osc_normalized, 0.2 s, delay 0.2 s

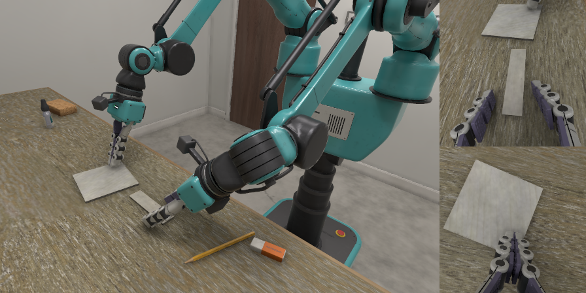R 747 -285 885, 35 0 -94, 0 -100 0, 0. L 772 -56 881, 18 -68 -71, -97 -26 0, 59. Camera 1021 297 1260, -67 -57 -48, -67 74 5

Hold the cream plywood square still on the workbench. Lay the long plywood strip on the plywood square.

[0.000, 0.000, 0.000, 0.000, 0.000, 0.000, 1.00, -0.005, -0.004, -0.004, 0.009, 0.003, 0.000, 0.71]
